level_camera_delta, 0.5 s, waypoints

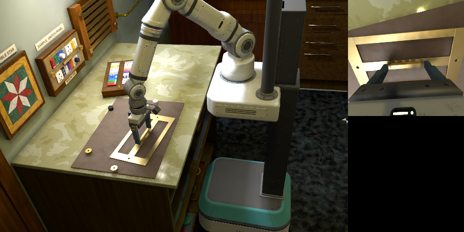R -217 909 1095, 0 100 0, -37 0 -93, 97. Base. Camera 940, -6 60 80, 100 9 0

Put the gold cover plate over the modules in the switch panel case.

R501503501499500500475 B500500500
